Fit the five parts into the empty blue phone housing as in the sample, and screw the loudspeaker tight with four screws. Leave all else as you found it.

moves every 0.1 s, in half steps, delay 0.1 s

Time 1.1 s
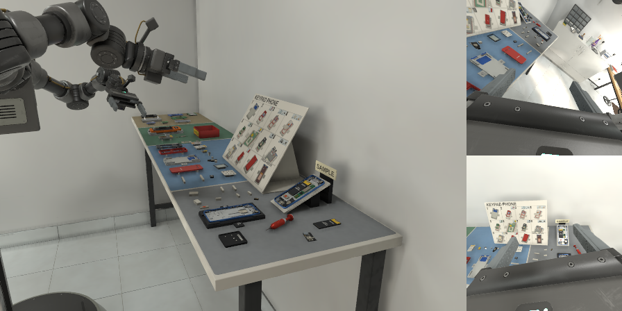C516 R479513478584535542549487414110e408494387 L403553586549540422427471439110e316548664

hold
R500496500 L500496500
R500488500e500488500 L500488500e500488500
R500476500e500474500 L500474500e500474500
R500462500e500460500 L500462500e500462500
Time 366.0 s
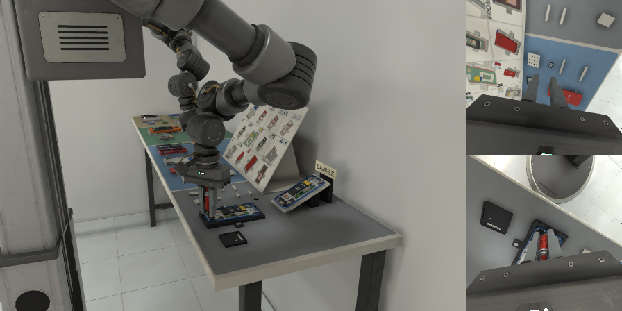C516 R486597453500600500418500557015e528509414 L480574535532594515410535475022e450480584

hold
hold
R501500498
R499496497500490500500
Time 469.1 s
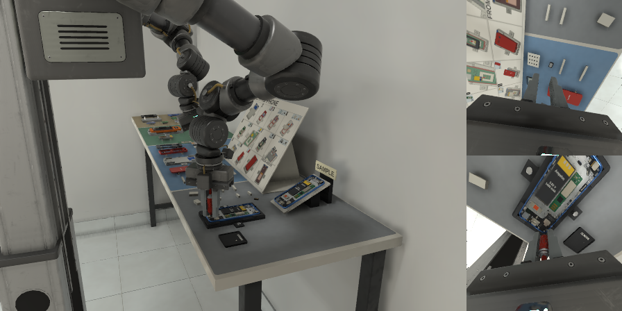C516 R488597450500600500586500449015e531504414 L480574535532594515410535474022e450479584

R500502500500630500500e498510496
R500502500500630500500e498504499
R500502500500632500500e498502499
R500502500500632500500e498502499
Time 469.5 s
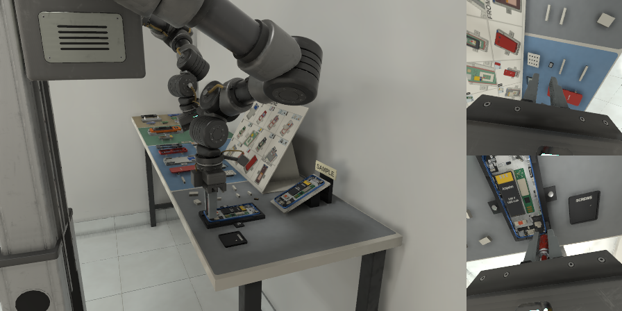C516 R488597450500600500515500401015e530506413 L480574535532594515410535475022e450479584

R501502498500630500500e500502500
R501502498500632500500e501496503
R501502498501630498500e500500500
R500502500500632500500e499498502
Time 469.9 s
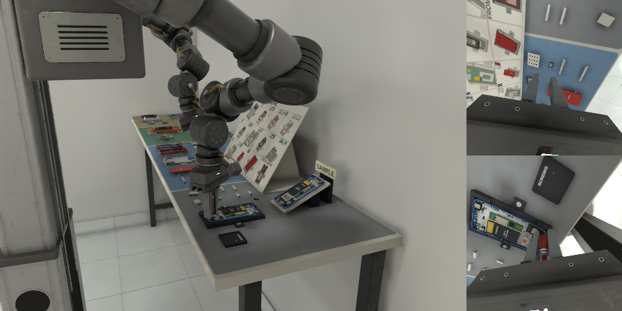C516 R488597450500600500433500426015e530505413 L480574535532594515410535475022e450479584

R498502499500632500500e499506497
R498502499502630501500e500500500
R498502499502632501500e500504496
R500502500500632500500
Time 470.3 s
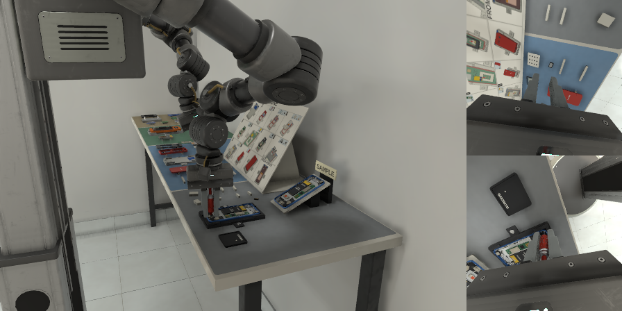C516 R488597450500600500400500506015e530505413 L480574535532594515410535475022e451479584

R500502500500624500500e496516491
R500502500500582500500
R500502500502536501500
hold
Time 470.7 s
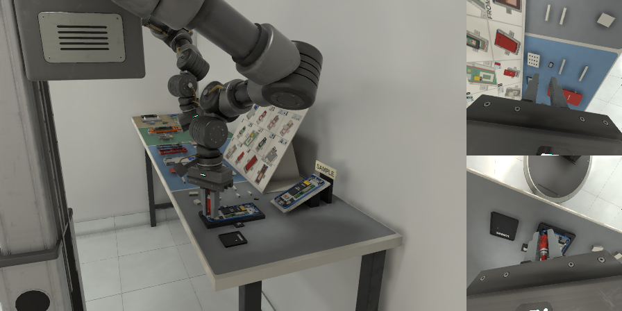C516 R488597450500600500420500561015e530508411 L480574535532594515410535475022e451479584

R500502500500500500500
hold
hold
R500498500
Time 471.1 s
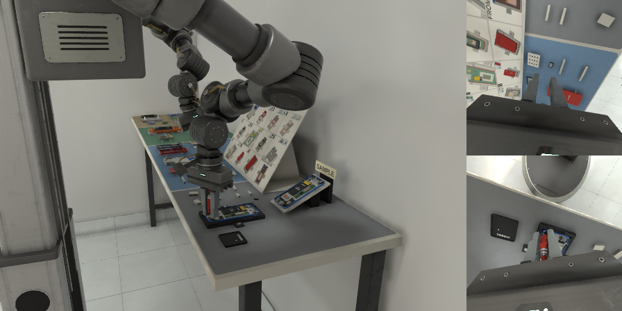C516 R488597450500600500421500561015e530508411 L480574535532594515410535475022e451479584

R500496500500490500500
R500496500500450500500
R500496500500404500500e506472518
R500498500500376500500
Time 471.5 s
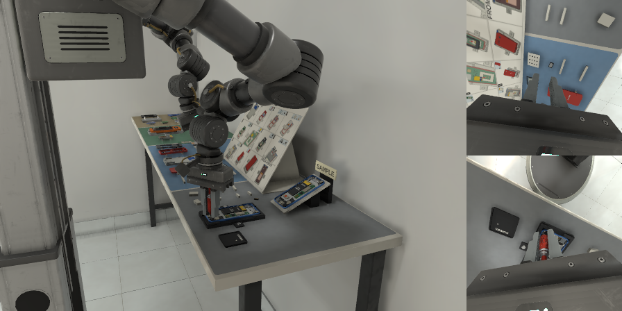C516 R488597450500600500406500534015e530505413 L480574535532594515410535475022e451479584

R500498500500368500500
R500500500500370500500
R500500500500370500500e502482513
R501500498498370499500
